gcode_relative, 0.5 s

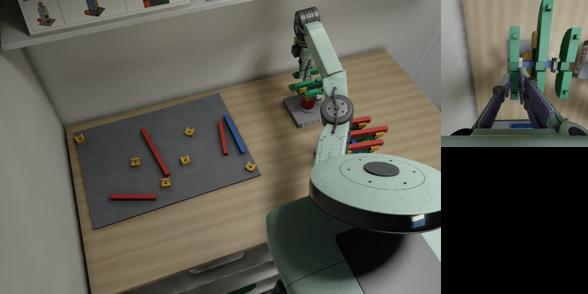R 851 -287 193, 0 -14 -99, -100 0 0, 15. Base. Camera -95 398 1250, 54 -20 -81, -33 -94 1

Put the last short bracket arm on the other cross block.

G91 G1 X-0.4 Y0.4 Z-4.3 A0.0 B0.0 C0.0 S0.2
